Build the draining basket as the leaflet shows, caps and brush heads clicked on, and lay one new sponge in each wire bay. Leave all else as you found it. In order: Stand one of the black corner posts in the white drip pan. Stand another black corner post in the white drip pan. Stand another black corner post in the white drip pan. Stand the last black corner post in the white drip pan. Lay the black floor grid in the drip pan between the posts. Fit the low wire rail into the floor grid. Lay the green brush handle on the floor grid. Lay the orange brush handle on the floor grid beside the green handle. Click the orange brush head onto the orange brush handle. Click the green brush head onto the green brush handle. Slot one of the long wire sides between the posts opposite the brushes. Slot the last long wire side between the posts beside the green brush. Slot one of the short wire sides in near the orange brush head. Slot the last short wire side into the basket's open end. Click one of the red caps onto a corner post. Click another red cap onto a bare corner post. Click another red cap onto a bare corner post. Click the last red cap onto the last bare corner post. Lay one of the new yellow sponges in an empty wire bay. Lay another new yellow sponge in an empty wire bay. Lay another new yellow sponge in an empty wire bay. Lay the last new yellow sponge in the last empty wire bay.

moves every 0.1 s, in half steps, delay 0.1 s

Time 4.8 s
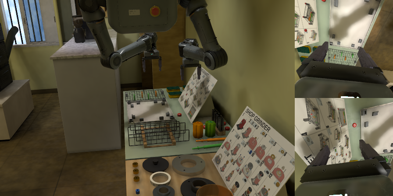C520 R563629678500600500400500492094e581579597 L504620707500600500400500492094e447584640

hold
B502503501
B506511503
B512523505
B517534508
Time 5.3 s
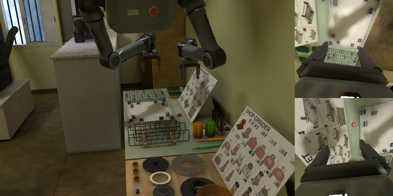C520 R560629680500600500400500491094e579579598 L501620709500600500400500491094e444584641

B522543511
B525549512
B527553513
B528555514
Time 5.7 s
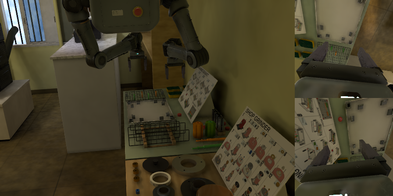C520 R536629690500600500401500488094e561579609 L476620717500600500401500488094e425584647

B528555514
B527551513
B524546511
B520539509
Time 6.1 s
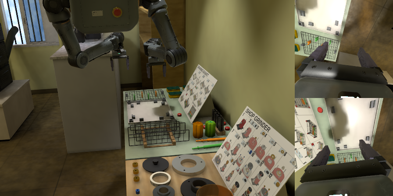C520 R508629702500600500401500484094e536579622 L446620727500600500401500484094e398584654

B515529507
B509518505
B504507502
hold
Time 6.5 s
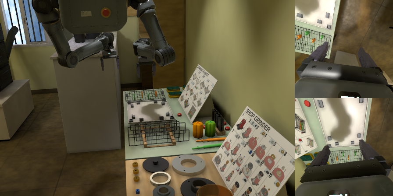C520 R494629708500600500402500482094e521579629 L432620731500600500402500482094e383584658

hold
hold
hold
hold
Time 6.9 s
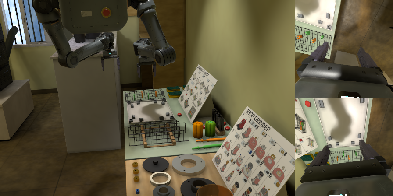C520 R495629707500600500402500482094e521579629 L433620731500600500402500482094e383584658

hold
R500504500 L500504500
R500514500e500514500 L500514500e500514500
R500526500e503528500 L500528500e500530500
R500530500e504532502 L500530500e500534500
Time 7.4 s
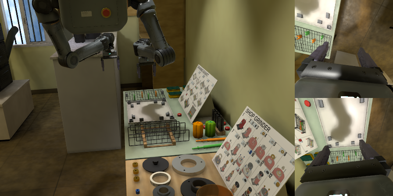C520 R495631708500600500402500482094e520581629 L433622731500600500402500482094e383585658

R500520500e503522500 L500518500e500522500
hold
hold
hold
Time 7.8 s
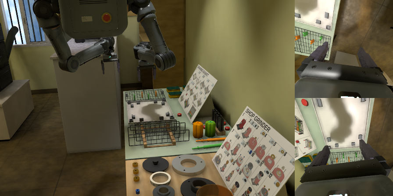C520 R495635708500600500402500482094e521585629 L433626731500600500402500482094e383590658

hold
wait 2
L495502504503502500500
L487502513508506504500
L478500521514510507500
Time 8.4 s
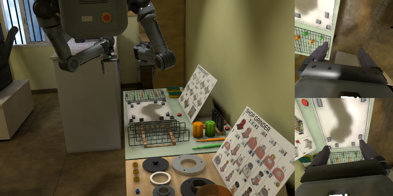C520 R495635708500600500402500482094e521585629 L433626731500600501402500483094e382590658

L470498530518514509500
L464496538523520509500
L459496542526526512500
L455494543530530514500
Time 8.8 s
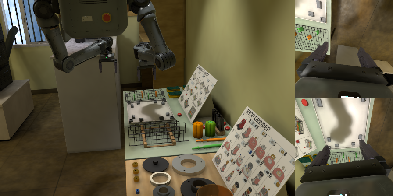C520 R495635708500600500402500482094e521585629 L426626738494599515400495494094e374590660

L452490545531534516500
L452488542530540517500
L452486537530544517500
L454488525528548518500e407476507
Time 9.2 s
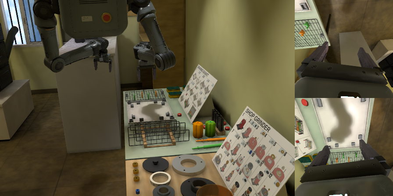C520 R495635708500600500402500482094e521585629 L416624747490592539403482518094e358588663

L453492513522552521500e401468509
L452496501518554522500e400462505
L450504484512556521500e401456496
L446510466504556520500e403448492
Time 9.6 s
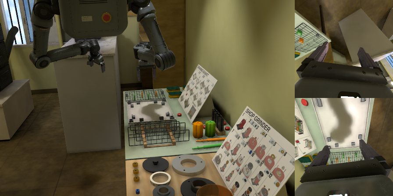C520 R495635708500600500402500482094e521585629 L405622750496581558421462548094e336581664

L439516452497554521500e407442488
L432522437491552520500e411438483
L425526422485550520500e416434476
L416524411480546519500e423432473
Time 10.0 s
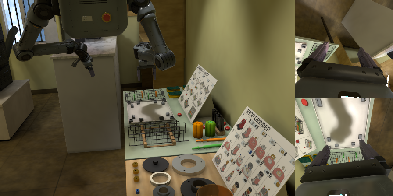C520 R495635708500600500402500482094e521585629 L392625740507582557455452575094e315568662

L413522403475540520500e432430474
L408518397473534517500e442430467
L408512395471528516500e449434464
L411508395469522515500e456440466
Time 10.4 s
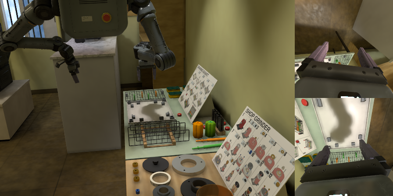C520 R495635708500600500402500482094e521585629 L373630718510592539488463592094e299553655

L419502398469518513500e466444468
L426494408472514510500e473450468
L436492416475512510500e479458471
L447490427478508508500e485466476
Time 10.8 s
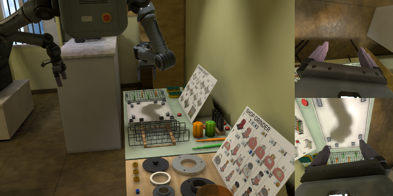C520 R495635708500600500402500482094e521585629 L354630696505599516505484599094e290540646

L459490443481506505500e489474480
L470492457485504504500e491480486
L481494471493502504500
L493498488496500501500
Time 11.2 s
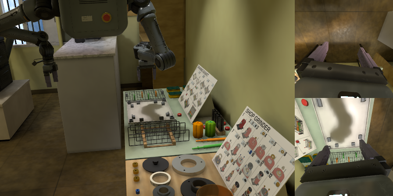C520 R495635708500600500402500482094e521585629 L344628682501600502511498599094e287533641

hold
L500500503
hold
hold
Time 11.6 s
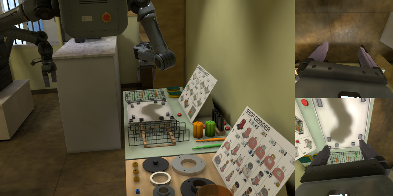C520 R495635708500600500402500482094e521585629 L343628680500600500511500599094e287532641

hold
R501498507502500499500
R500494516505498496500
R499490527511496494500
R499486537515494493500
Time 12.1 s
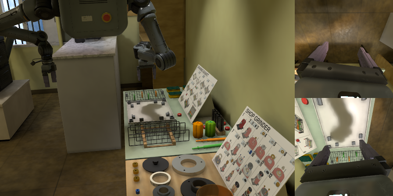C520 R495634709501600502402502481094e522585630 L343628680500600500511500599094e287532641

R497480547518492490500
R496474558522490489500
R494468565527488488500
R486462568530488489500
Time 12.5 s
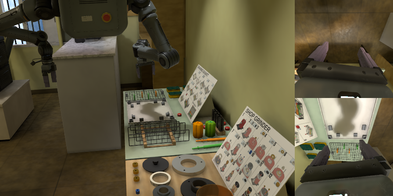C520 R494630719508598516404512476094e527584636 L343628680500600500511500599094e287532641

R482456572532486489500
R477452573536484491500
R472448570538482492500
R467444564537480495500
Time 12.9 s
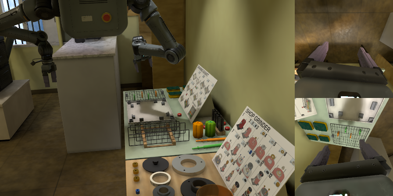C520 R489619737513589544409528470094e541578653 L343628680500600500511500599094e287532641

R462442557538478499500e550456555
R454446545537476501500e556446555
R453450534533470502500e553438555
R445456522530460501500e549430550
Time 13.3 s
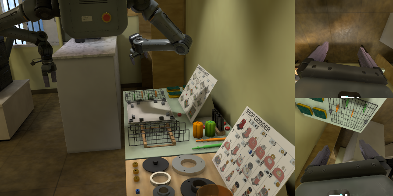C520 R482608748506575566414538466094e550569663 L343628680500600500511500599094e287532641

R434470502523446494500e549420550
R428490482516430479500e541420549
R431512466509420467500e529432541
R440530456504418458500e518450532
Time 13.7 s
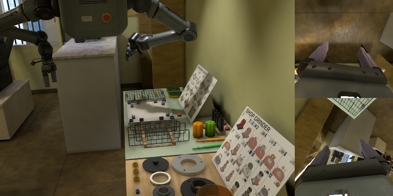C520 R469602750482562576436551443094e560553675 L344628680500600500511500599094e287532641

R455540449503420453500e510464528
R470546445503420451500e505472525
R484548443503420451500e502476524
R500548443502424452500e501480523
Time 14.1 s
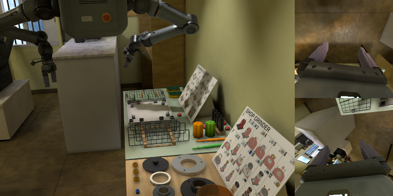C520 R458610739462570560500565424094e563545681 L343628680500600500511500599094e287532641

R514548445500426453500e499482521
R528544446497428456500e498482520
R540540448496434457500e498484520
R551536452495438460500e498484517
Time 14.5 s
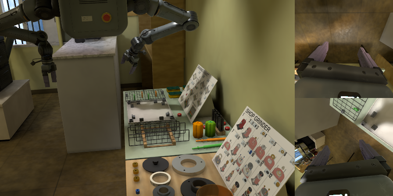C520 R461620726461584538562554443094e563540686 L343628680500600500511500599094e287532641

R558530457492442462500e501484517
R563522461490446466500e499484514
R564516465490452469500e499488511
R564512471491456471500e497488513
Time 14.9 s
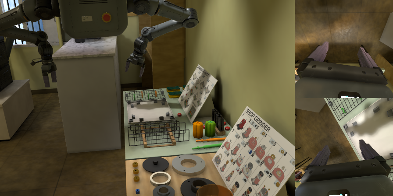C520 R474626717474595519593530477094e563536689 L343628680500600500511500599094e287532641

R561508476490462475500
R554502481489468478500
R548500483492472481500
R541498487492478484500
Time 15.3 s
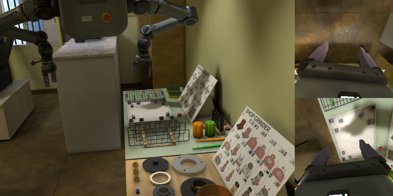C520 R488628711490599506599510505094e563534691 L343628680500600500511500599094e287532641

R534498490493484488500
R523498494495488491500
R515498496498492494500
hold
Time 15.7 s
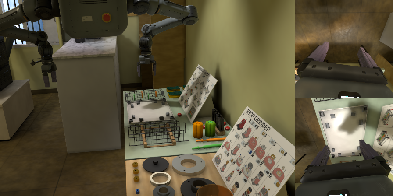C520 R495628709499600500598501518094e563533691 L343628680500600500511500599094e287532641

hold
R510504484500502500460
R523508465503502500460
R541514443503502500460
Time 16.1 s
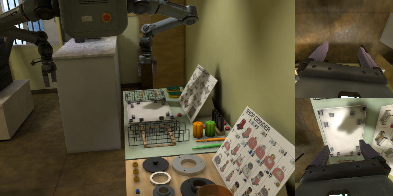C520 R497628707500600500598500519094e563532690 L343628680500600500511500599094e287532641

R552518428503502500500
R556518420504502502460
R558520416504502502500
R559520415504502502500
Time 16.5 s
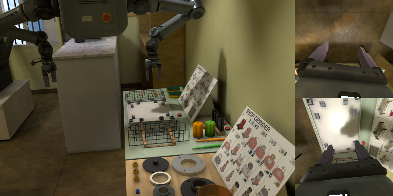C520 R507631692500600503598500518060e571522677 L343628680500600500511500599094e287532641

R558520416504502502500
R559520418506502501500
R559518418507502502500
R561518416507502502500e502480483
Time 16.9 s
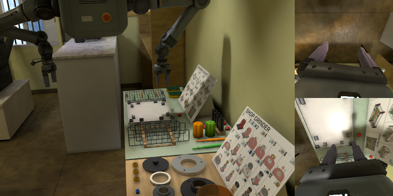C520 R521636673500600505599500516049e574508668 L343628680500600500511500599094e287532641

R560520419506502501500e503496487
R560520419506502501500
R559520418506502501500
R561520416506502501500
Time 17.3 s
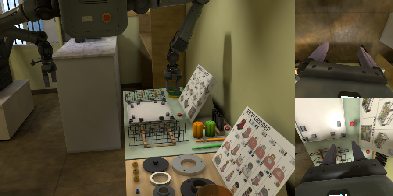C520 R534640654499600509599500515049e574507665 L343628680500600500511500599094e287532641

R560520419506502501500
R567518424506502501500
R575518430506502501500
R584516441504502499500
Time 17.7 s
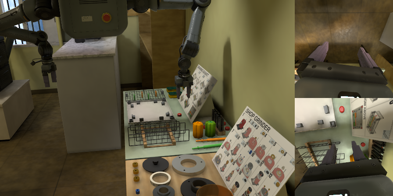C520 R549645636498599513599500514049e574516665 L343628680500600500511500599094e287532641

R590514449504504499500
R595512458506504501500e498532481
R598510461e497534477
R600510461503502500500e494540474
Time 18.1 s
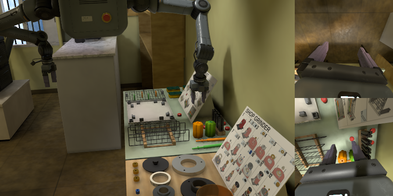C520 R568648625498599517599500511049e573524662 L343628680500600500511500599094e287532641

R597512467506502501500e491544464
R587510467504502499500
R571510473
R545518486
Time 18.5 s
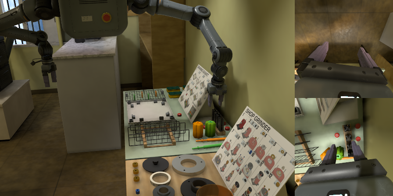C520 R589650616497598520599501510049e571534654 L343628680500600500511500599094e287532641

R523524494502500499500
R507526496
R502526499
R501516502
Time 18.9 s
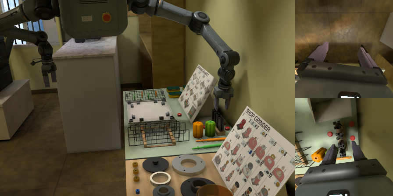C520 R596655614497598521600501510049e569540648 L343628680500600500511500599094e287532641

hold
hold
hold
hold
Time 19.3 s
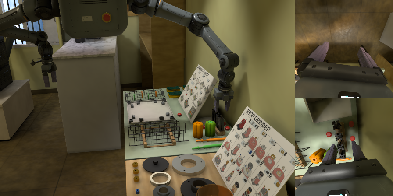C520 R596657614498598521600500510049e569541648 L343628680500600500511500599094e287532641

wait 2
R491516495500502500500
R482532494500504500500
R479544494
R489550496
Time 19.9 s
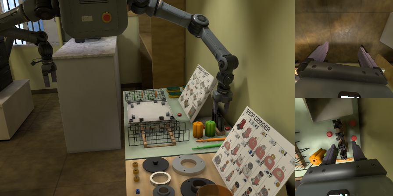C520 R594660613498598521600500508049e568544647 L343628680500600500511500599094e287532641

R496554498
R499552498
R498542501
R500530500
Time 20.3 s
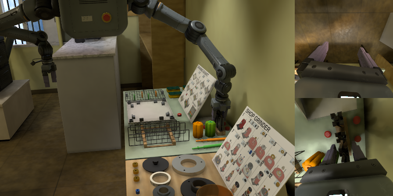C520 R592672613498598521600500508049e563552641 L343628680500600500511500599094e287532641

R503516500
hold
hold
R499498498500500500460
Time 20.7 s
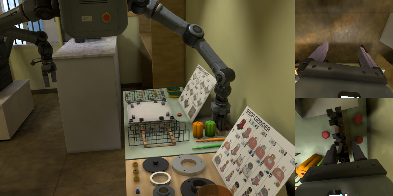C520 R593676613498598521600500508049e560555638 L343628680500600500511500599094e287532641

R499500498500500500460
R500500500500500500460
hold
hold
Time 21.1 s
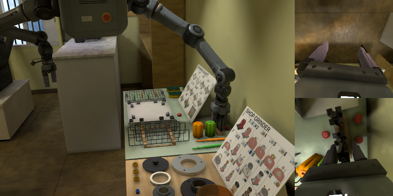C520 R592676613498598521600500508048e560555638 L343628680500600500511500599094e287532641

R500500500500500500460
R500500500500500500472
hold
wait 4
R500482500
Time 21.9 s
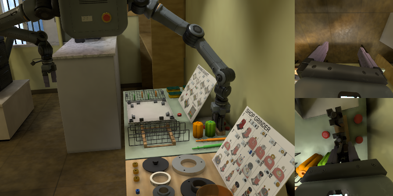C520 R592676613498598521600500508027e560555638 L343628680500600500511500599094e287532641

R500464500
R498452501
R490446500
R479442499
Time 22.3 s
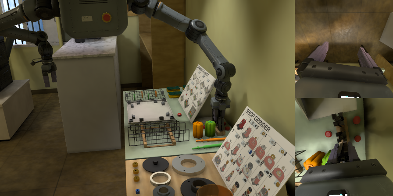C520 R592668613499598521600500508027e564550643 L344628680500600500511500599094e287532641

R470438499
R463438499e519458536
R460440505
R456450516
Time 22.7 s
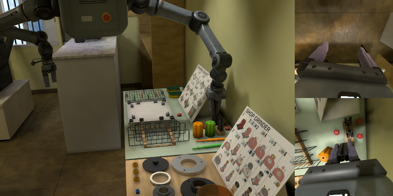C520 R585654613499598521600500508027e570539651 L343628680500600500511500599094e287532641

R452460527
R447476539
R446490547
R447498552
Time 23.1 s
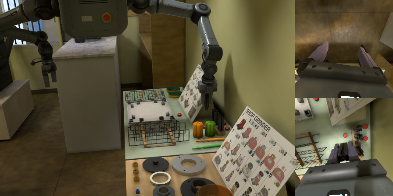C520 R574646620499598521600500508027e573529658 L343628680500600500511500599094e287532641

R448500553
R443500560
R435500566
R429500571
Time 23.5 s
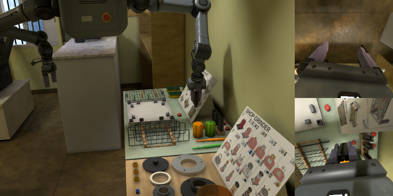C520 R561646632499598521600500508027e574522663 L343628680500600500511500599094e287532641

R427500575
R426500577
R424500578
R423500576
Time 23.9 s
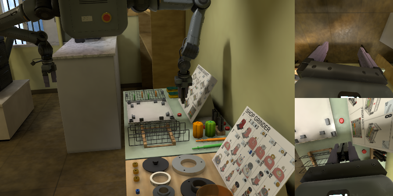C520 R545646649498598521600500508027e574516666 L343628680500600500511500599094e287532641

R425500575
R426500577
R424500578
R426500577
